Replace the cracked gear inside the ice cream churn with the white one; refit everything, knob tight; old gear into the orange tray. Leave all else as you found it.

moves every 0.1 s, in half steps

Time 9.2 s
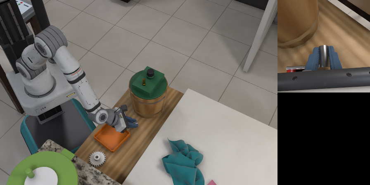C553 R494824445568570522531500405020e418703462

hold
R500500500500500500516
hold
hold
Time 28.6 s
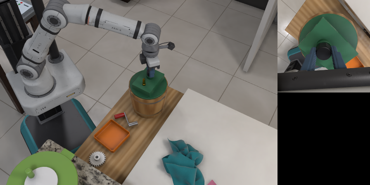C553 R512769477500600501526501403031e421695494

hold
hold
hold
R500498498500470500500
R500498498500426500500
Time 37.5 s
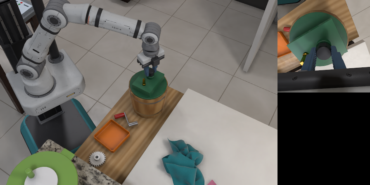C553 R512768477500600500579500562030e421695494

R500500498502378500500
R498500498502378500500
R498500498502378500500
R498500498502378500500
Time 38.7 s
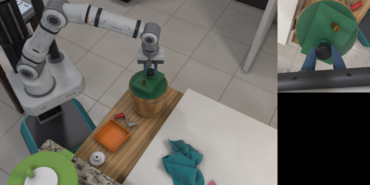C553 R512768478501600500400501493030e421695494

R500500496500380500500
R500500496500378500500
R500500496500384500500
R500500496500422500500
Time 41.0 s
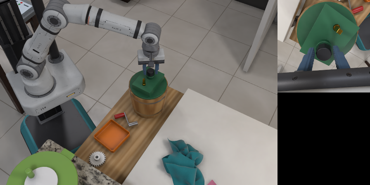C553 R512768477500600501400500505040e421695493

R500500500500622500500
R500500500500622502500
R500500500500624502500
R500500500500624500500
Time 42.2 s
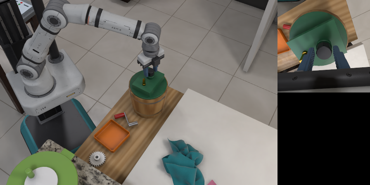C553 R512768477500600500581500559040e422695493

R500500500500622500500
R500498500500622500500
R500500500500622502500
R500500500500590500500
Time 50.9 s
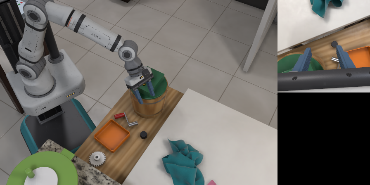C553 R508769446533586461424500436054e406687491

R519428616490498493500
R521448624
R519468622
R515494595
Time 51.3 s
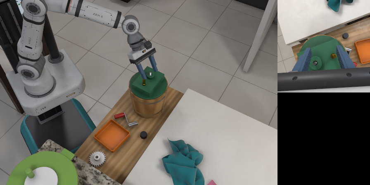C553 R512759470534585459424500436054e402685500

R509512563
R504516528
R501508510
hold
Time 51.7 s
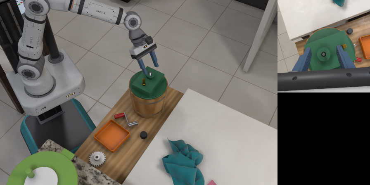C553 R513761476534585459424500436054e404686502

hold
R502520500
R504538500500502500500
R504550500
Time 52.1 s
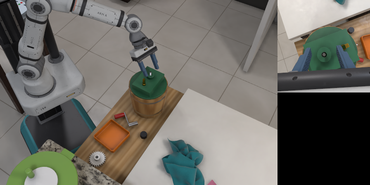C553 R514766476534585459423500436054e405686502

R502544500
R500532502
R500522500
R500510500
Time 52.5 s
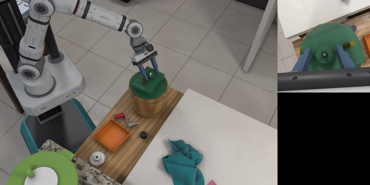C553 R514772476534585459423500436054e408687502

R498504500
hold
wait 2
R500498500500500500460
R500498500500500500460
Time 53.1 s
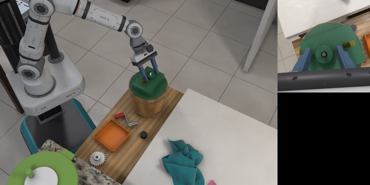C553 R514773476534585459423500436053e408687502

R500500500500500500460
R500500500500500500460
R500500500500500500460
hold
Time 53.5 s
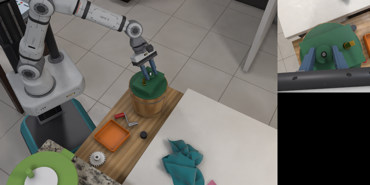C553 R514773476534585459423500436036e408687502

R500486500
R500464500
R500440500
R500428500
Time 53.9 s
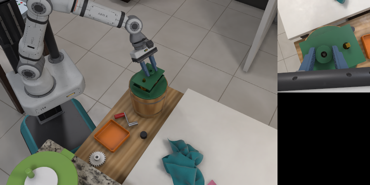C553 R514765476534585459423500436036e406687502

R514430497
R539438491
R574466481
R606502474
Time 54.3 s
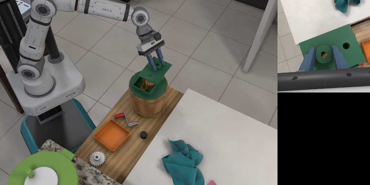C553 R524755473533585460423500436036e410688502

R623536469
R625558467
R619572471
R612584474
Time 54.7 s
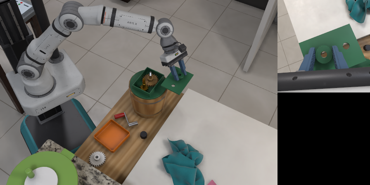C553 R548767467533585460423500436036e434704498

R602596476
R592606477500498498500
R578614480
R559622486
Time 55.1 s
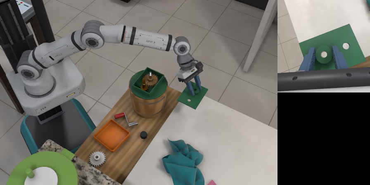C553 R566789463533585460423500436036e452725495

R537612493
R516588497
R504552500
R498524502
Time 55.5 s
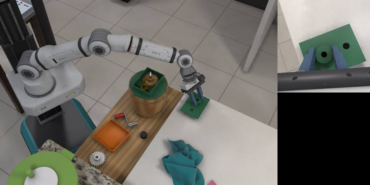C553 R569805462534585460423500436036e458736495

hold
R498498500
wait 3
R498500500
R500504500
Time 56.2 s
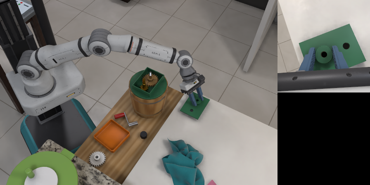C553 R569805462534585460423500436036e458736495

R500508500
R500510502
R498510502
R500508500
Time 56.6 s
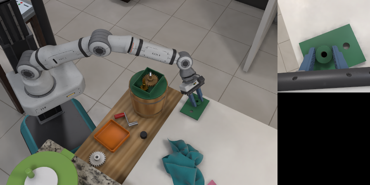C553 R569808462534585460423500436036e459737495

R500510500
R500510500
R498510502
R500498500
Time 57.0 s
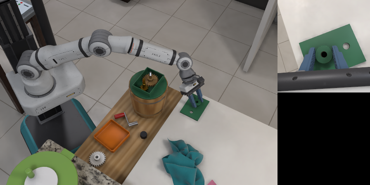C553 R569809462534585460424500436036e459737495

hold
hold
hold
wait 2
R498500502500500500518
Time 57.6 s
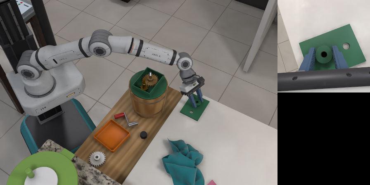C553 R569809462534585460423500436036e459737495

hold
hold
hold
hold
hold
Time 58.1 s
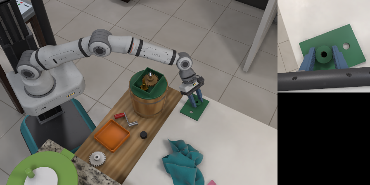C553 R569809462534585460423500436039e459737495

hold
hold
hold
hold
R500474500500500500490
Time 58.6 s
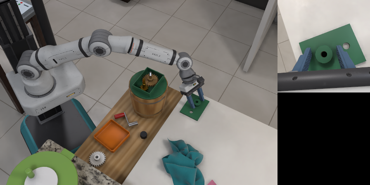C553 R569809462534585460423500436054e459737495

R496446500
R476412504
R449400512
R426394519
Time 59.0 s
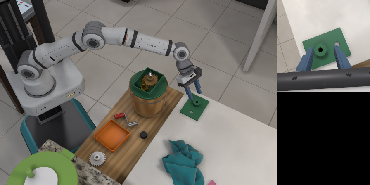C553 R562791463534585460424501436044e453727495

R410404523500498500500
R398416524502496502500
R392422528504494504500
R388428528504492506500
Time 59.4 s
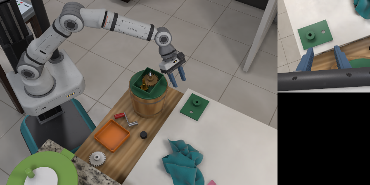C553 R545776468535585462425501434044e434704498

R385436530504492506500
R383444529504492504500
R390452528504492504500
R410468521504494504500
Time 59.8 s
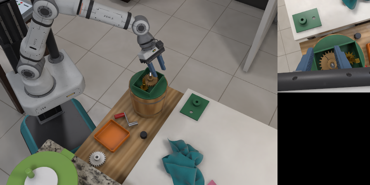C553 R520763474536587466430501429044e412689500

R435484517
R465498509
hold
hold
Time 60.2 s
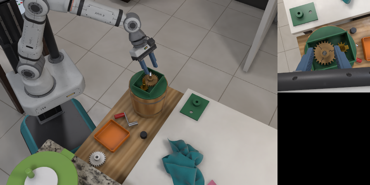C553 R514762476535588467430501428044e403686501

hold
hold
R500524500
R500550500500502502500
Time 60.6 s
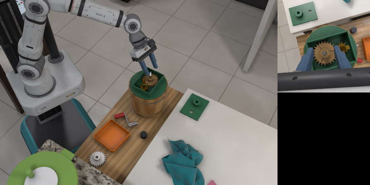C553 R514765476534588467430500429044e404686501

R500566500
R500562500
R498546500
R498530500
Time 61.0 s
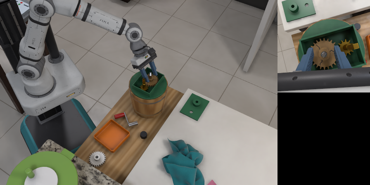C553 R514776476533588466430500429044e408688501

R500514500
hold
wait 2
R500498500500500500460
R500498500500500500460
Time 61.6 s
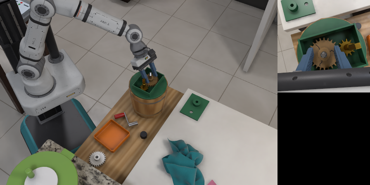C553 R514778476533588466430500429044e409688501

R500500500500500500460
R500500500500500500460
R500500500500500500466
hold
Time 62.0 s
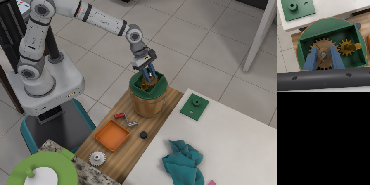C553 R514778476533588466430500429027e409688501

R500496500
R500476500
R500452500
R498432500
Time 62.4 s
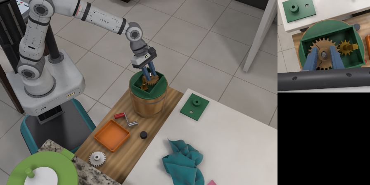C553 R514773476533588466430500429026e408687501

R500422500
R498420496
R491420487
R465430461500504500500
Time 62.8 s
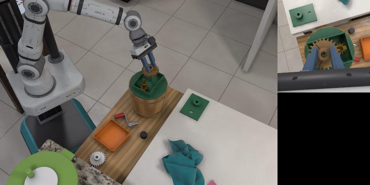C553 R513759476534588466430500429026e403685501

R439446433500510500500
R419476410500516500500
R409506401500520500500
R407534401498522500500
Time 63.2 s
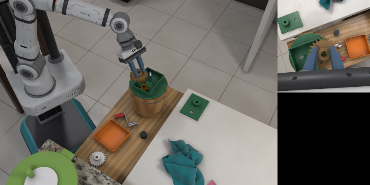C553 R498752459531588464423500436026e391682498

R411550405498522500500
R417568410498522502500
R422582416500524502500
R429596425500524502500
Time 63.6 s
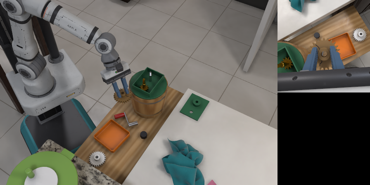C553 R481764441524588459414500449026e385681496

R437606435500524500500
R448616446498522500500
R457624457498522500500
R468628468500518500500
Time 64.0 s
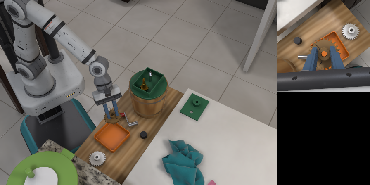C553 R470787429518588455407500463026e392683491

R480626478500514500500
R487602489500508500500
R494572498500504500500
R498536502
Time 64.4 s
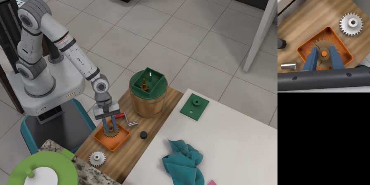C553 R467807426515588455405500469026e404688483

hold
hold
hold
hold
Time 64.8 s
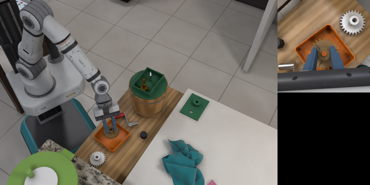C553 R467810426514588455405500470026e405688483

R500518504
R499538508
R499550508
R500544504
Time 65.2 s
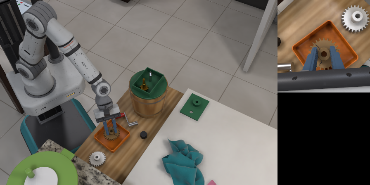C553 R467816427514588455405500470026e409690481

R500532502
R500522500
R500512500
hold
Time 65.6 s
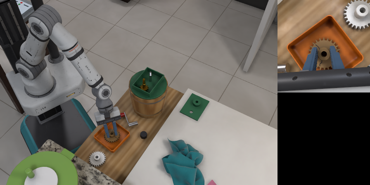C553 R467821427514588455405500470026e412693479

hold
R500500500
hold
hold
hold
R500500500500500500518
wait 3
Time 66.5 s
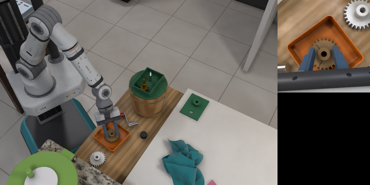C553 R467821427514588454405500470042e412693479

hold
hold
R500478500
R498458498
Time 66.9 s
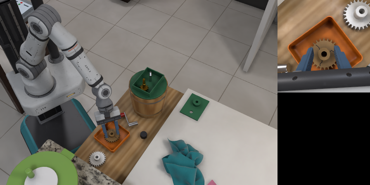C553 R467819427514588455405500470044e412692480

R491444485500502500500
R482448467500508500500
R467462433500518500500
R451480408500526500500
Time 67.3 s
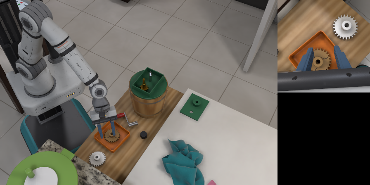C553 R462810418511588454403500477044e404689480

R444494394500530500500
R447504400500528500500
R458508421498520502500
R472508444498510502500
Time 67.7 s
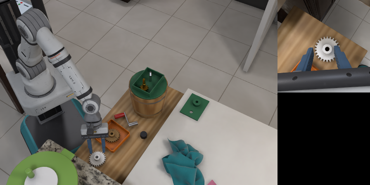C553 R452811400503588452400500494044e403691472

R486504473
hold
R500498500
hold
hold
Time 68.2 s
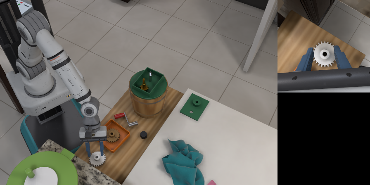C553 R451811397502588452400500494044e403692470

R500520504500502500500
R500540504500502498500
R500550504
R500542502
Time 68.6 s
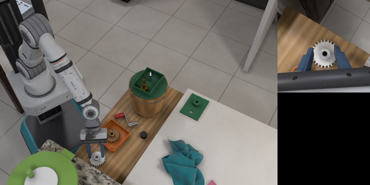C553 R451816398502588452400500495044e406694467

R498532502
R500522500
R500512500
hold
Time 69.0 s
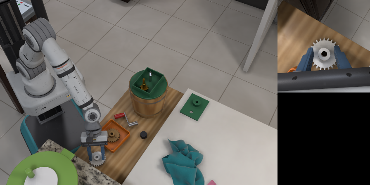C553 R451822398503588452400500495044e409696465

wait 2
R500498500500500500460
R500498500500500500460
R500500500500500500460
R498500500500500500460
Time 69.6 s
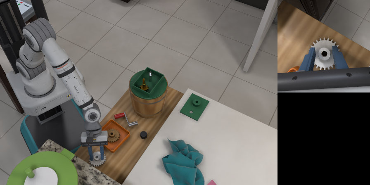C553 R451822398503588452400500495032e409696465

hold
hold
R500486500
R500462500
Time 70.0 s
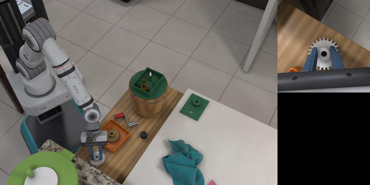C553 R451821398503588452400500495026e408696465

R506430506500498500500
R516404521500496500500
R529390536500492500500
R542386551500486500500
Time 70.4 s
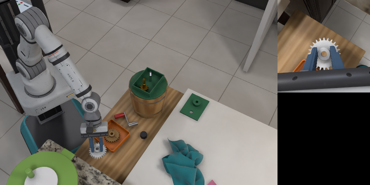C553 R454804402504588452400501492026e401689475

R550390560500480500500
R555392566500474500500
R559396571500472500500
R561400575500472500500
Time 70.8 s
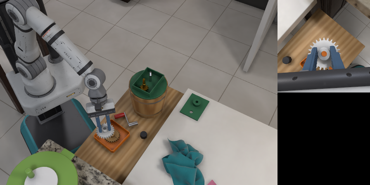C553 R465782415512587453403500476026e391683487

R564406577500472500500
R568410581502470500500
R572416586502470500500
R574422590500470500500
